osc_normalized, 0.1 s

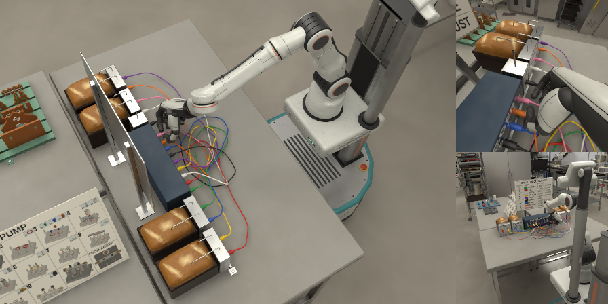R 732 -128 44, 45 16 -88, -5 -98 -20, 10, tips 25 44 155, 25 89 156, 9 61 105, -14 57 94, -31 56 84. Base. Camera 1070 799 1583, -29 -42 -86, -86 51 4

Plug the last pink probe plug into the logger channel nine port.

[-0.021, -0.009, 0.051, 0.000, 0.000, 0.000, 0.65, 0.000, -0.006, 0.000, 0.000, 0.006, 0.000, 0.000, 0.000, 0.000, 0.000, 0.000, 0.000, 0.000, 0.000, 0.000, 0.000, 0.000, 0.000]
